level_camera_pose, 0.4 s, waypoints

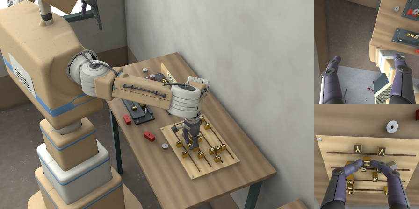R 132 1202 1062, -1 100 0, -40 0 91, 17, tips 0 -16 146, 0 18 146. L -311 963 1631, 0 100 0, 63 0 -78, 126, tips 0 75 146, 0 -74 147. Base. Camera 1239, 0 68 73, 100 0 0
R533801515499600500460500591017t500500500i500500500 L422741658500600500563500422126t500500500i500500500 B500500500

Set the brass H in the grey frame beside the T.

R522792527499600500436500577002t500513495i500481492
